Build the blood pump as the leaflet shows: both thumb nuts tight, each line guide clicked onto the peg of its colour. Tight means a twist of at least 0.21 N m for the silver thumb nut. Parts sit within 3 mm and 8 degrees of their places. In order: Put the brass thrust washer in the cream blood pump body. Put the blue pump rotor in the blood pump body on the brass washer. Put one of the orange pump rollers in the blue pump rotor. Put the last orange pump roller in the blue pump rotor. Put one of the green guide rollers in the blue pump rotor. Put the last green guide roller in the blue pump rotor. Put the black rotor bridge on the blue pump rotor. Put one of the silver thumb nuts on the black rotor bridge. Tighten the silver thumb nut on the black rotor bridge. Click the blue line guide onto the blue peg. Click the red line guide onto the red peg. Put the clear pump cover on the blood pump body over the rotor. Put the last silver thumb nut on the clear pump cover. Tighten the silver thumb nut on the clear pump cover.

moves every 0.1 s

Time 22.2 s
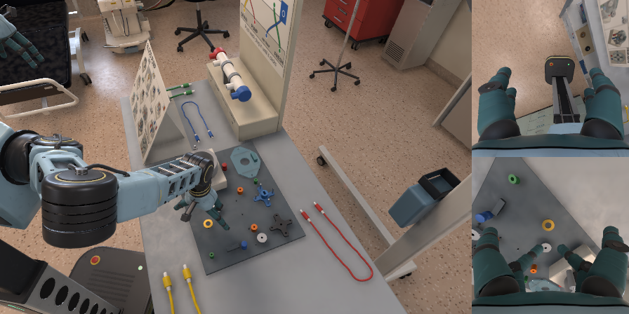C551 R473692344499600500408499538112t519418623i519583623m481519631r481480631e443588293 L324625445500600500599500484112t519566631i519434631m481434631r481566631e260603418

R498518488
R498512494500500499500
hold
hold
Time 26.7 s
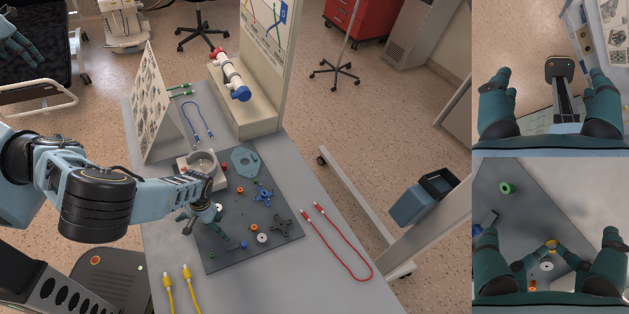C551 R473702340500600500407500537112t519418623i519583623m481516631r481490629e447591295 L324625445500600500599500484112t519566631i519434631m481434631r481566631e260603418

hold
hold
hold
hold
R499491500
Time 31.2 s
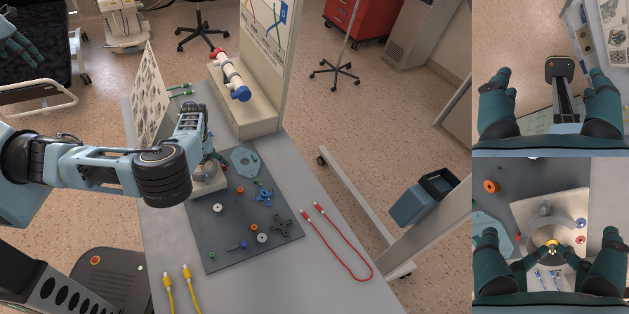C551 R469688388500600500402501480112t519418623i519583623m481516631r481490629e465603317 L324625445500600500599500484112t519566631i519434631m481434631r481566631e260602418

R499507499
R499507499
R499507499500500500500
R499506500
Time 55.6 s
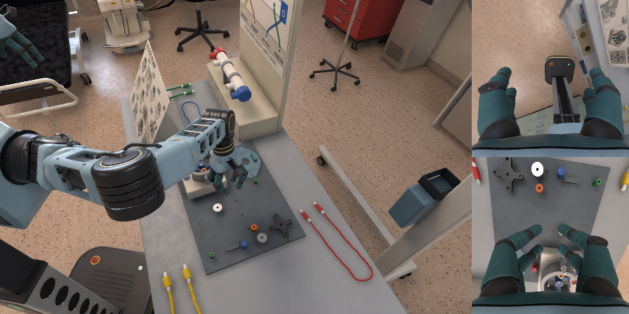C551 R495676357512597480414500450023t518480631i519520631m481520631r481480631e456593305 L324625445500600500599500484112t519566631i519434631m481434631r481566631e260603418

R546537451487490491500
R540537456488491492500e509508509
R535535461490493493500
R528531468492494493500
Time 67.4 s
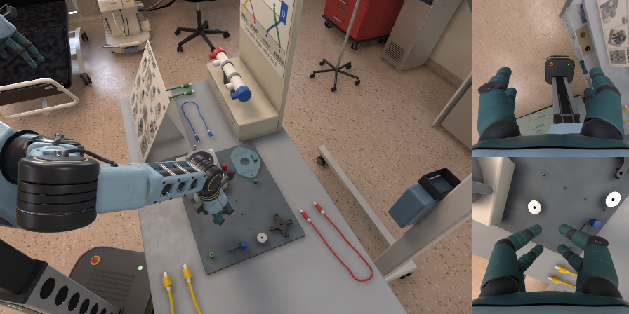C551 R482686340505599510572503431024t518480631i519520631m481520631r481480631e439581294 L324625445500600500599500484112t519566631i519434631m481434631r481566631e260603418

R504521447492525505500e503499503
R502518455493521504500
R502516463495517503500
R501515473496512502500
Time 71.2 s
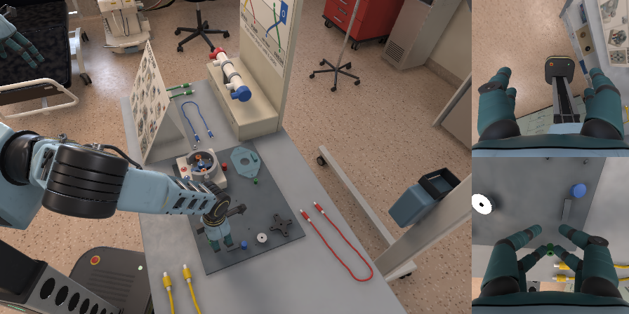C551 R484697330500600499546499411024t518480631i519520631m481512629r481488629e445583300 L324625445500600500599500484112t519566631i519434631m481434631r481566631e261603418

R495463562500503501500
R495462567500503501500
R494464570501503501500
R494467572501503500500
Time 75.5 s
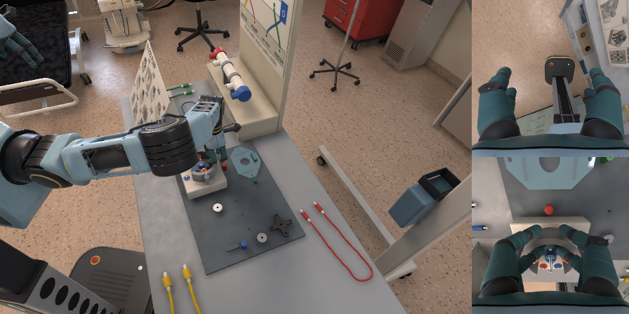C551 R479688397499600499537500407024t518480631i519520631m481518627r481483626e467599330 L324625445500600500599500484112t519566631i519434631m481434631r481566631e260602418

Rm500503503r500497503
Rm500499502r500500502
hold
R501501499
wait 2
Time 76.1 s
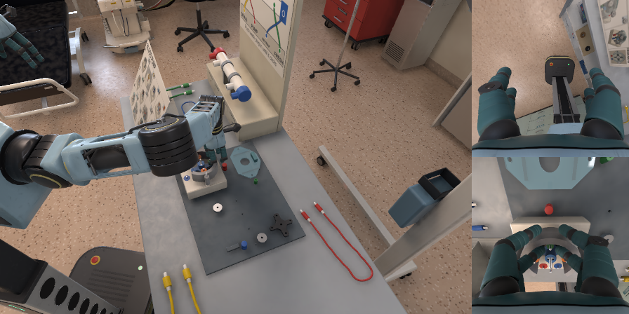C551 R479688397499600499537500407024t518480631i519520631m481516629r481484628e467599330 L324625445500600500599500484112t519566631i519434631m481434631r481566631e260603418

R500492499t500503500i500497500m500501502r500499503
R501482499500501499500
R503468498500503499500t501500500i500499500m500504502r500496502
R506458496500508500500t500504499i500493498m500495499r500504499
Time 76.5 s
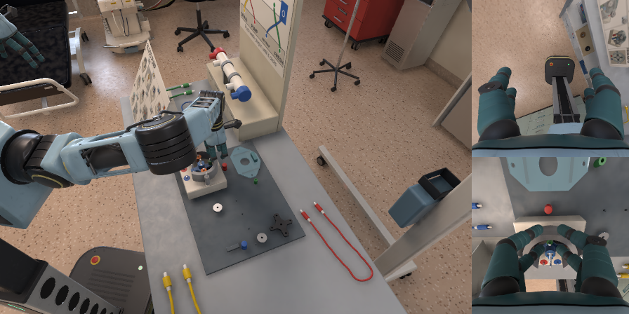C551 R480683397500600499535499406020t519482631i519518631m481518630r481482630e466597329 L324625445500600500599500484112t519566631i519434631m481434631r481566631e260602418

R513461492500519500500t500509497i500487495m500488496r500512496
R522471488500530500500t500501501i500500501m500500501r500501501
R529490485500539500500t500501500i500498500m500498500r500502500
R534506484500544500500t500495502i500507503m500507503r500494503
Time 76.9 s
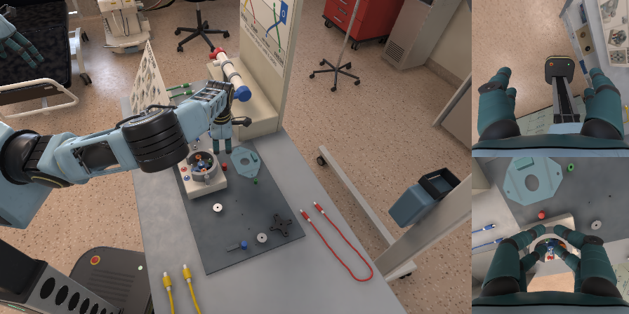C551 R487675393499600500504500400011t519486630i519513630m481513630r481487630e463591327 L324625445500600500599500484112t519566631i519434631m481434631r481566631e260602418

R536517483500546500500m500504501
R536522482500547499500m500504501r500496501
R535524482500547499500
R535525482500547499500
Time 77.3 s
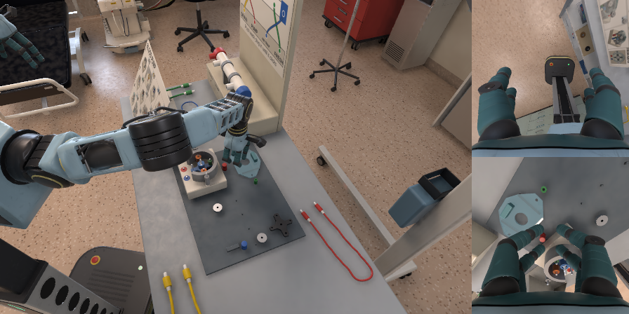C551 R499682388499600500453500412018t519483631i519517631m481517631r481483631e464593328 L324625445500600500599500484112t519566631i519434631m481434631r481566631e260602418

R534524482500545499500
R533523483500543498500
R530521484499539498500
R526519486499535499500
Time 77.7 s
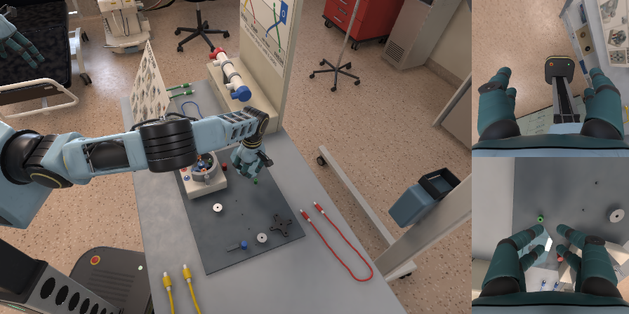C551 R510689383499600500418500442018t519483631i519517631m481517631r481483631e466598330 L324625445500600500599500484112t519566631i519434631m481434631r481566631e260603418

R522516488500529499500
R517515490500524499500
R512514493500518499500
R508514495500512499500
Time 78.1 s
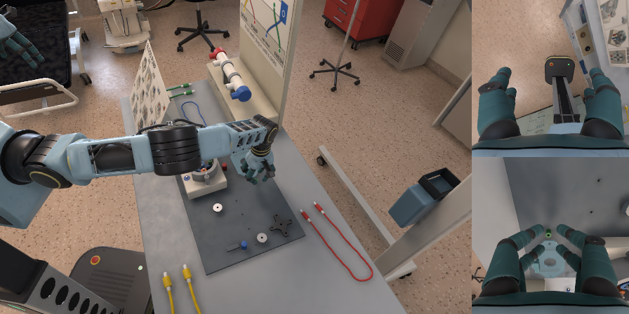C551 R516694381500600500406500466018t519483631i519517631m481517631r481483631e468603332 L324625445500600500599500484112t519566631i519434631m481434631r481566631e260603418

R504510497500507499500
hold
hold
hold
hold
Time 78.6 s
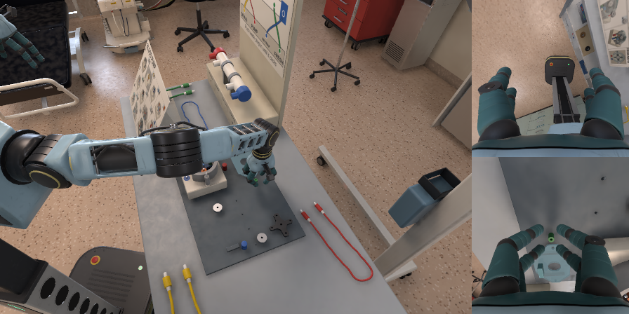C551 R517697380500600500405501470018t519483631i519517631m481517631r481483631e468605332 L324625445500600500599500484112t519566631i519434631m481434631r481566631e260603418

hold
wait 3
R498504500t500497500i500504500m500504500r500497500
R497509500
R497515500m500503500r500497500
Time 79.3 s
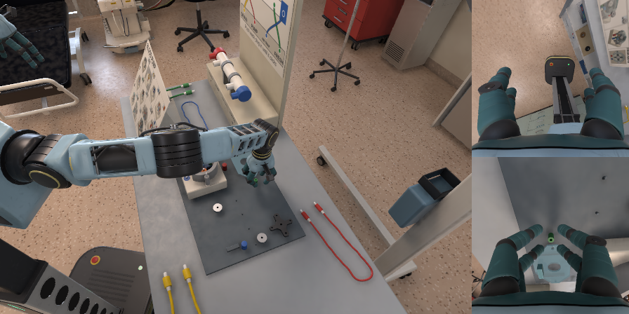C551 R516698381500600500405500470022t519481631i519519631m481519631r481481631e469606332 L324625445500600500599500484112t519566631i519434631m481434631r481566631e260603418

R498518499
R499518499500500500500
R499516499
R499513499
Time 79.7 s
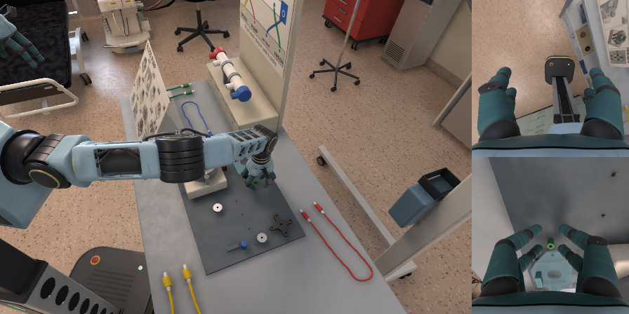C551 R516704381500600500405500470025t519480631i519521631m481520631r481479631e469611332 L324625445500600500599500484112t519566631i519434631m481434631r481566631e260603418

R499509499
R498505499
hold
hold
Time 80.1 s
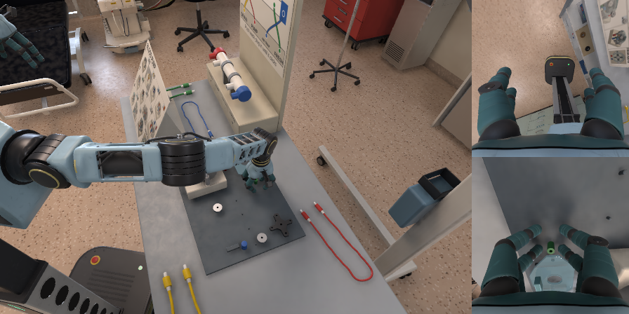C551 R516706381500600500405500470025t519480631i519521631m481520631r481479631e470613332 L324625445500600500599500484112t519566631i519434631m481434631r481566631e260603418

hold
R499499499
hold
Rm500493500r500507500
Rm500487496r500513496
Rm500487496r500513496
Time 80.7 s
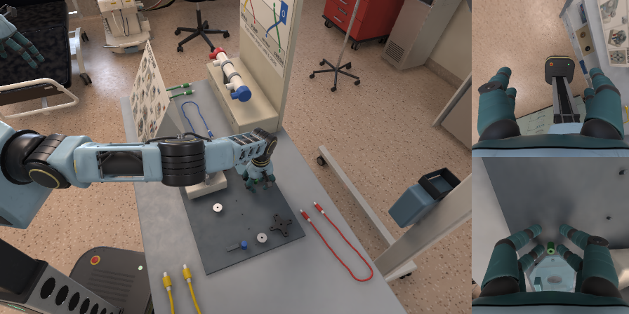C551 R516706381500600500405500470025t519480631i519521631m481515631r481485631e470613332 L324625445500600500599500484112t519566631i519434631m481434631r481566631e260603418

Rm500487495r500513495
Rm500487495r500513495
Rm500487494r500513494
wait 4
R499492499
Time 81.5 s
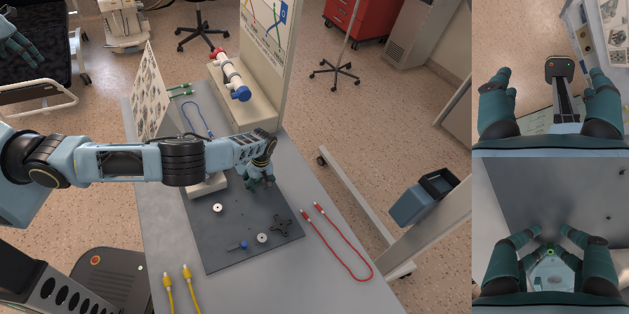C551 R516706381500600500405500470025t519480631i519521631m481512629r481488629e470613332 L324625445500600500599500484112t519566631i519434631m481434631r481566631e260603418

R497484499500501500500
R489475500500507500500
R478470501500515500500
R464465503500524500500
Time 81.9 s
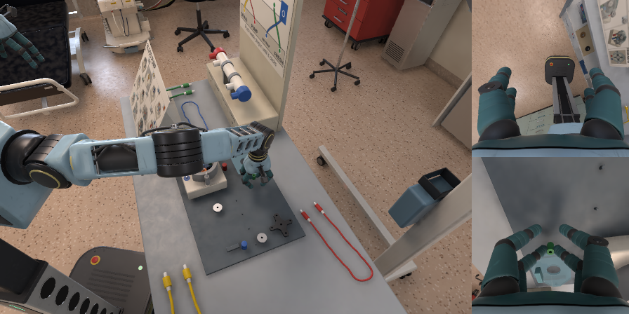C551 R513699381501600500402501478025t519480631i519521631m481512629r481488629e469606332 L324625445500600500599500484112t519566631i519434631m481434631r481566631e260603418

R453462504500532500500
R445460505500538501500
R441460504500541501500
R439462505500543501500
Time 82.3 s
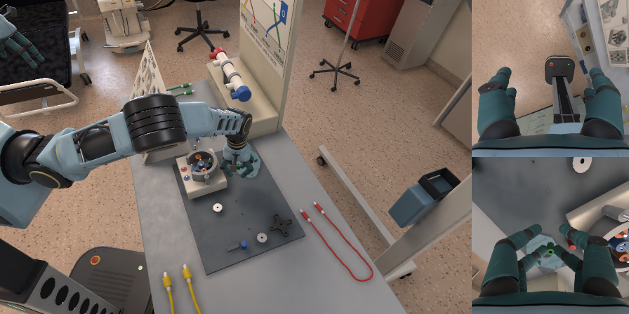C551 R496687383502600500402502519025t519480631i519521631m481512629r481488629e462588332 L324625445500600500599500484112t519566631i519434631m481434631r481566631e260603418

R438466505500544502500
R437472506500544502500e471462503
R437478505500543502500e477473497
R440483505500541502500e483482493
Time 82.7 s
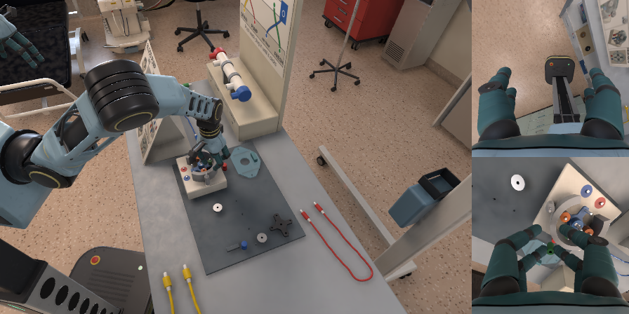C551 R477678385501600500421501562025t519480631i519521631m481512629r481488629e452574333 L324625445500600500599500484112t519566631i519434631m481434631r481566631e260602418

R444487505500539501500e488489492
R450492504500535501500e494495493
R456497504500531501500e499500495
R464506503500525501500e505505499
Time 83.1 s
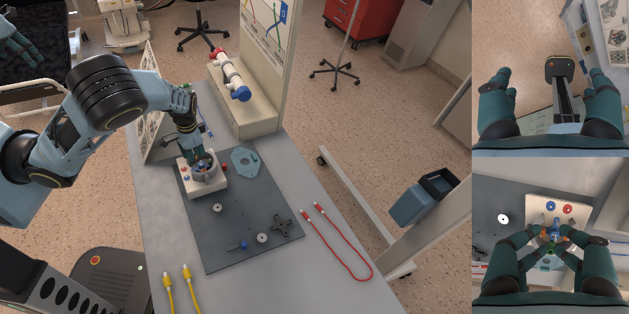C551 R461676387501600500450501587025t519480631i519521631m481512629r481488629e448570331 L324625445500600500599500484112t519566631i519434631m481434631r481566631e260602418

R472514503500519501500e510510503
R482518501500512501500
R490517501
R495512499
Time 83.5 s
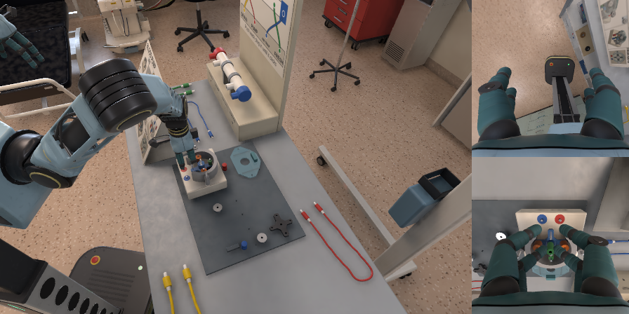C551 R456681388501600499462501593025t519480631i519521631m481512629r481488629e451573333 L324625445500600500599500484112t519566631i519434631m481434631r481566631e260603418

hold
hold
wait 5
R500500500
hold
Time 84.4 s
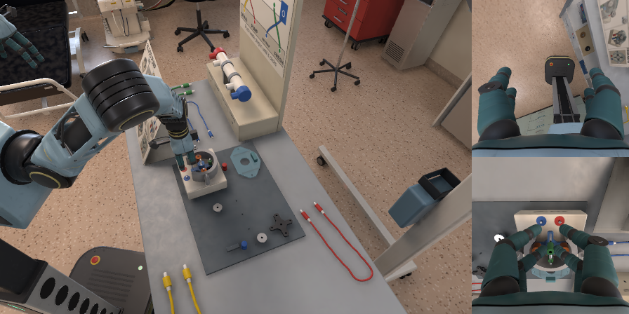C551 R456683388500600499463501593025t519480631i519521631m481512629r481488629e452573334 L324625445500600500599500484112t519566631i519434631m481434631r481566631e260603418

hold
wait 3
R499500498501501500500
R499502498
R499504498
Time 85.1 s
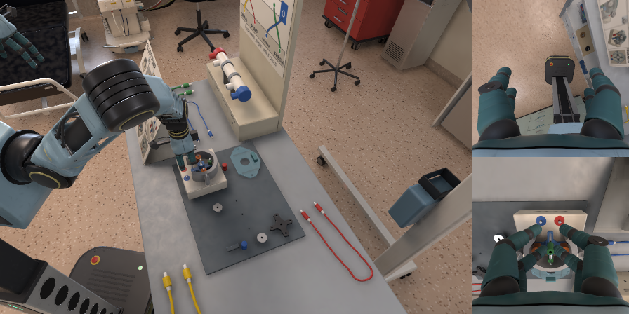C551 R456683388500600500463500593025t519480631i519521631m481512629r481488629e452573334 L324625445500600500599500484112t519566631i519434631m481434631r481566631e260603418

R499506498
R499507499
R499507499
R499507499
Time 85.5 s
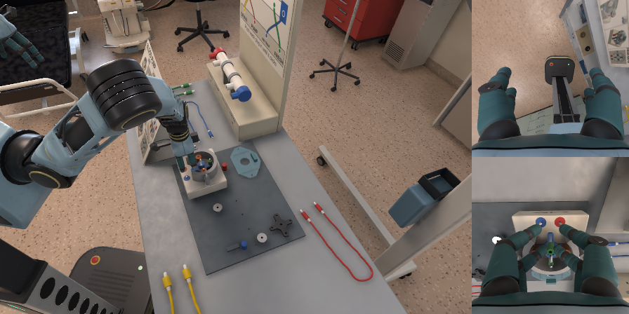C551 R456685387500600500463500593025t519480631i519521631m481512629r481488629e453574335 L324625445500600500599500484112t519566631i519434631m481434631r481566631e260603418

R499507499
R499507499
R499507499
R499507499
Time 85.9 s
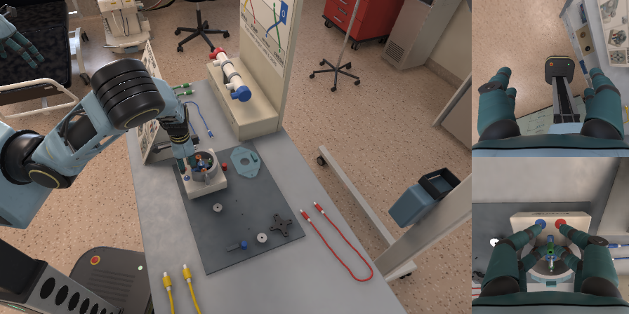C551 R456688387500600500463500593025t519480631i519521631m481512629r481488629e453575337 L324625445500600500599500484112t519566631i519434631m481434631r481566631e260603418

R499505499
R499503499
hold
hold
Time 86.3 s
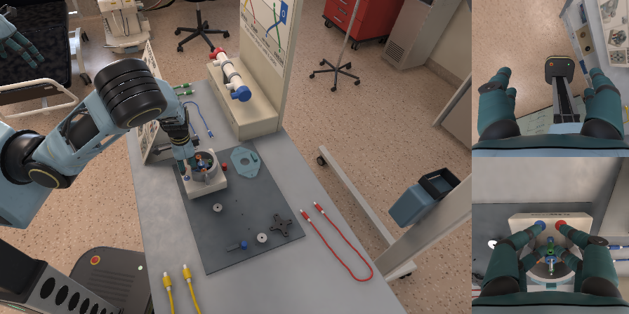C551 R456689387500600500463500593025t519480631i519521631m481512629r481488629e454576338 L324625445500600500599500484112t519566631i519434631m481434631r481566631e260603418

hold
Rm500507499r500493499
Rm500505499r500495499
Rm500505499r500495499
Rm500505500r500495500
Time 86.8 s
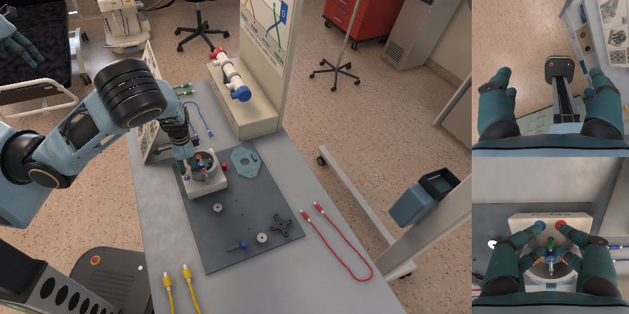C551 R456689387500600500463500593025t519480631i519521631m481516628r481484628e454576338 L324625445500600500599500484112t519566631i519434631m481434631r481566631e260603418

Rm500502502r500498502
Rm500500502r500500502
Rr500505502
Rm500499501r500506501
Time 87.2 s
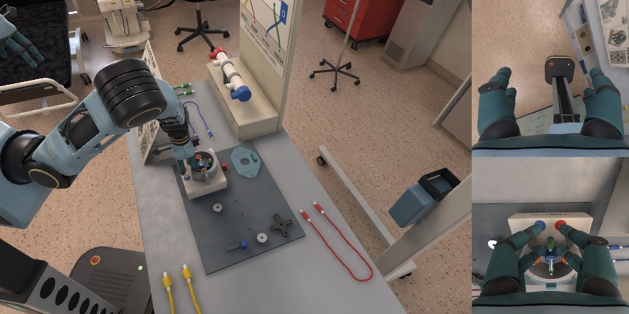C551 R456689387500600500463500593025t519480631i519521631m481517630r481484630e454576338 L324625445500600500599500484112t519566631i519434631m481434631r481566631e260603418

Rm500499501r500503502
Rr500499501
Rr500497501
Rr500497500
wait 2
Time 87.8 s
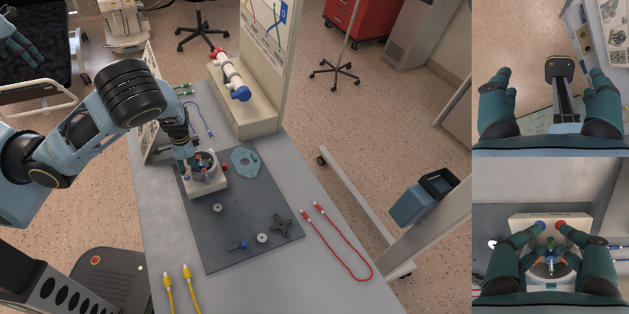C551 R456689387500600500463500593025t519480631i519521631m481517631r481484631e454576338 L324625445500600500599500484112t519566631i519434631m481434631r481566631e260603418

R499491499t500503499i500497499m500498499r500502499
R500482498500499500500t500506498i500491497m500493497r500507497
R504469496500497500500t500509497i500486495m500488495r500512495
R510461493500494500500t500508497i500487495m500487495r500512495
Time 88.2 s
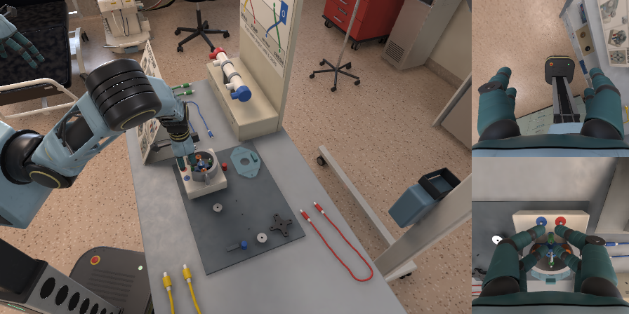C551 R456683387500600500462500592009t519487629i519511628m481509628r481491628e452574334 L324625445500600500599500484112t519566631i519434631m481434631r481566631e260603418

R526462483500485500500t500498501i500503502m500506502r500494502
R542469474500475500500m500510504e499510452
R557481466499466500500t500495503e505521452
R565491461499461500500e508526459
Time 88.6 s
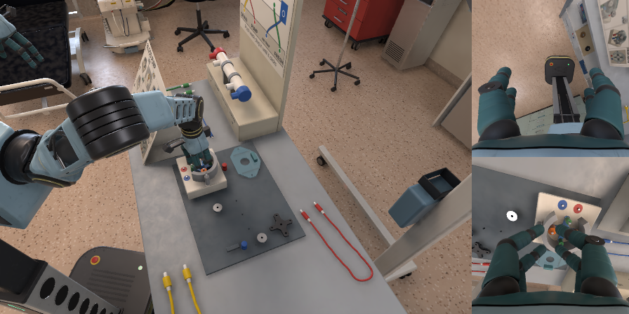C551 R470674379500600501439499579016t519483631i519516631m481516631r481485630e450575320 L324625445500600500599500484112t519566631i519434631m481434631r481566631e260603418

R569500458499459499500
R570505457499459499500
R570510457499459499500
R570514457499459499500
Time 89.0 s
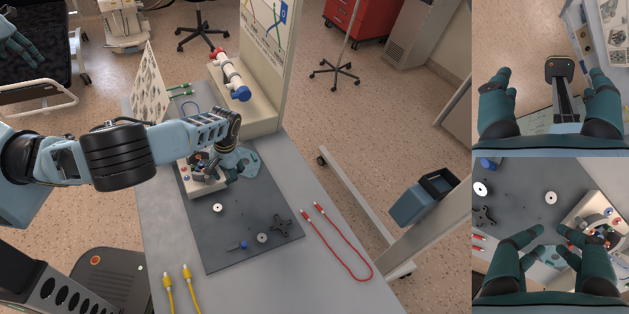C551 R492675367499600501410499544017t519483631i519517631m481517631r481484631e453583311 L324625445500600500599500484112t519566631i519434631m481434631r481566631e260603418

R570519457499459498500
R569522457499459498500
R566525459500461498500
R561525461500463498500
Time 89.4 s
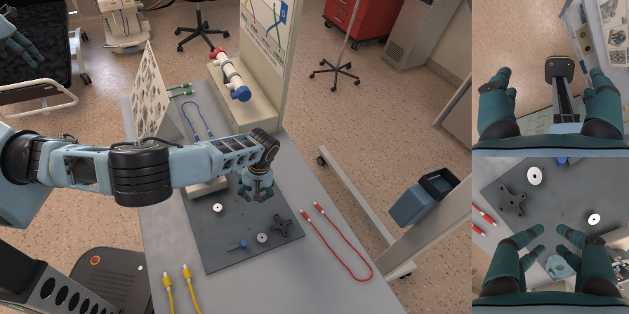C551 R514682354498600501400498502017t519483631i519517631m481517631r481484631e459594311 L324625445500600500599500484112t519566631i519434631m481434631r481566631e260603418

R555524465499467498500
R548523469499471498500
R539523476499476498500
R529523481499482498500
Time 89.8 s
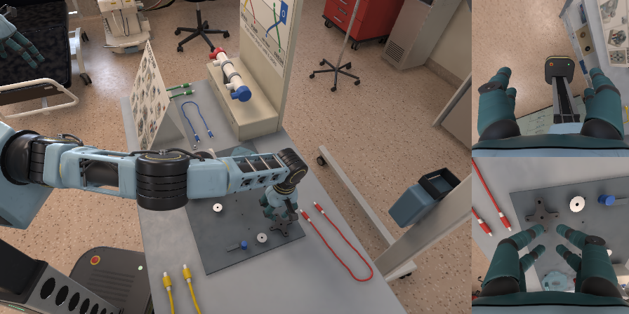C551 R529690345498600501404498471017t519483631i519517631m481517631r481484631e465605315 L324625445500600500599500484112t519566631i519434631m481434631r481566631e260603418

R519522488499488498500
R511519492
R505513495500497498500
hold
